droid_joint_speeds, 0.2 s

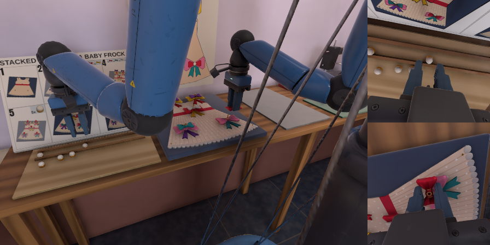R joints -21 -5 118 0 -112 113, 370 -103 69, 0 0 -100, -100 3 0, 22. L joints 32 9 99 0 -109 -34, 423 431 61, 0 -1 -100, -4 -100 1, 24. Torso joints 747. Base. Camera -182 334 389, 80 -33 -50, -39 -92 -1

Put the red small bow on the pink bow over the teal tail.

[-0.03, 0.00, 0.01, 0.00, -0.01, 0.05, 1.00, 0.00, 0.00, 0.00, 0.00, 0.00, 0.00, 0.75, 0.000, 0.000, 0.000, 0.00]
